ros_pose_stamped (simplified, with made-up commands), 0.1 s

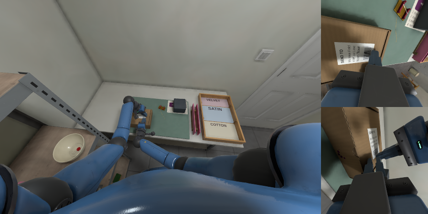R 533 75 104, 90 -14 -40, 40 -5 92, 12. L 587 61 103, -1 -42 -91, -19 -89 41, 0. Base. Head -7 55. Camera 101 -9 895, 57 -7 -82, -12 -99 0
right_pose: {position: {x: 0.5329, y: 0.0752, z: 0.1040}, orientation: {x: 0.634, y: 0.547, z: 0.353, w: 0.417}}
right_gripper: {position: 0.0121}
left_pose: {position: {x: 0.5866, y: 0.0614, z: 0.1031}, orientation: {x: 0.972, y: -0.096, z: 0.016, w: 0.214}}
left_gripper: {position: 0.0000}
base: {forward: 0.0000, left: 0.0000, turn_left: 0.000}
head: {pan: -0.121, tilt: 0.959}

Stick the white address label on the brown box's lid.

right_pose: {position: {x: 0.5235, y: 0.0621, z: 0.1246}, orientation: {x: 0.635, y: 0.549, z: 0.351, w: 0.414}}
right_gripper: {position: 0.0517}
left_pose: {position: {x: 0.5884, y: 0.0683, z: 0.1328}, orientation: {x: 0.971, y: -0.095, z: 0.016, w: 0.217}}
left_gripper: {position: 0.0400}
base: {forward: 0.0001, left: 0.0001, turn_left: 0.001}
head: {pan: -0.120, tilt: 0.959}
